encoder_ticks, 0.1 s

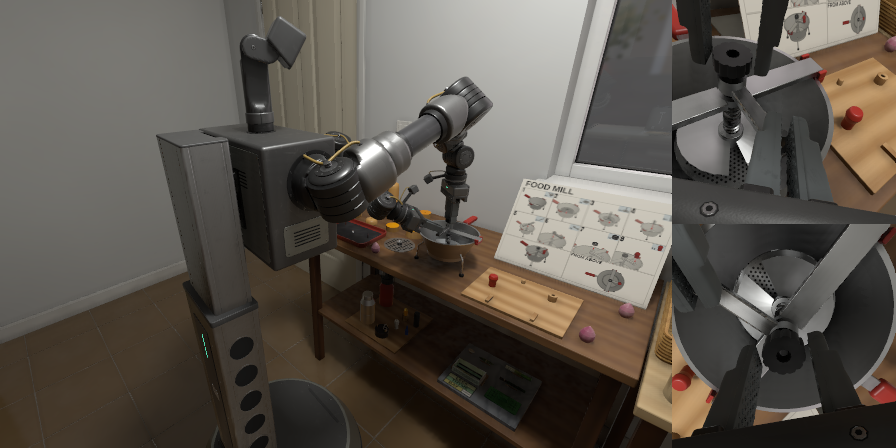R joints 113 7 -137 75 -53 33 -166, 628 -163 172, 0 0 -100, 57 82 0, 35. L joints 85 -2 -112 100 -17 -61 -60, 555 -169 155, 73 -54 -42, -59 -80 0, 6. Torso joints 711. Base. Camera -323 -751 623, 56 72 -41, 78 -63 -2
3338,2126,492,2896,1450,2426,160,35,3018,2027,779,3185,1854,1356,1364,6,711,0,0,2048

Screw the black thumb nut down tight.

3337,2125,492,2895,1451,2426,161,17,3017,2028,781,3183,1851,1360,1365,0,711,0,0,2048
